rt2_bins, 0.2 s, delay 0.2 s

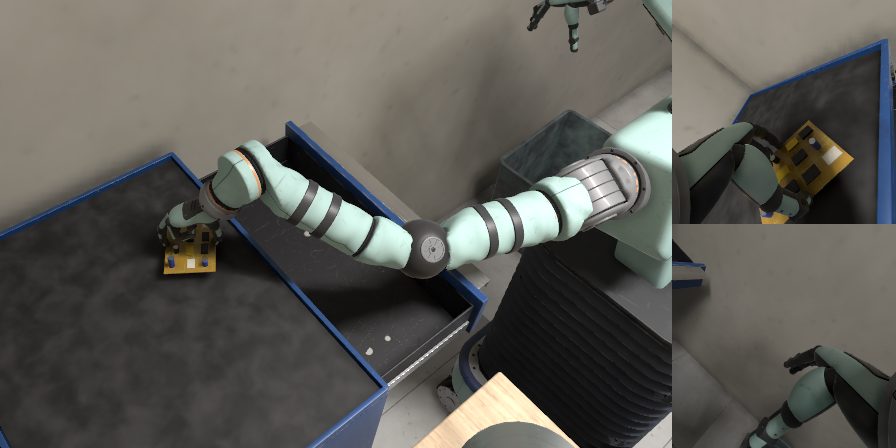R 368 4 1127, -7 0 -100, 100 0 -7, 81, tips 13 -10 103, 18 89 104, 3 90 105. L 454 777 985, 1 0 -100, -56 -83 0, 42, tips 14 -5 102, 12 -81 101, 5 -38 53. Camera -149 1050 1824, 45 -45 -77, -64 -76 7

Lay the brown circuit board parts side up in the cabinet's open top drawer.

0 128 128 128 128 128 128 0 128 128 128 128 128 128 128 128 128 122 97 133 129 128 152 173 128 128 128 128 128 128 128 128 128
